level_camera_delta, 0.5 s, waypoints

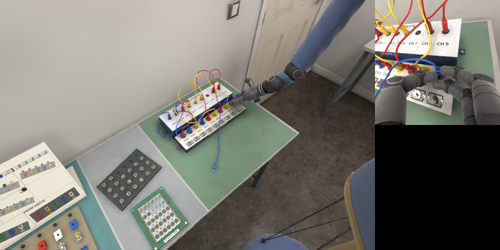R 224 863 832, -63 72 28, 64 27 72, 0, tips 0 -12 160, 15 15 162, -15 -1 157. Base. Camera 921, -3 79 62, 100 4 0

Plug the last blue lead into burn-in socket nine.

R500505500500500500500t500522484i500474483m500491493 B500500500
